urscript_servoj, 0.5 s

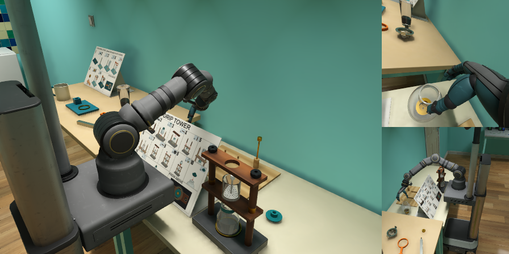R joints 12 62 43 75 3 32 -34, 550 266 171, -28 27 -92, 70 71 0, 70, tips 13 -2 105, 18 81 106, 4 80 105. Torso joints 569. Base. Camera -220 -625 708, 59 68 -44, 75 -66 -1
servoj([0.2015, 1.0766, 0.7566, 1.3092, 0.0462, 0.5599, -0.5889])
rq_move(34)
set_thumb([0.013, -0.002, 0.105])
set_index([0.018, 0.081, 0.106])
set_middle([0.004, 0.080, 0.105])
set_torso([0.569])
set_base([0.000, 0.000, 0.0000])

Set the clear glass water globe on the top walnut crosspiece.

servoj([0.1915, 1.1237, 0.7501, 1.3268, 0.0403, 0.5024, -0.6101])
set_thumb([0.012, -0.002, 0.104])
set_index([0.017, 0.080, 0.106])
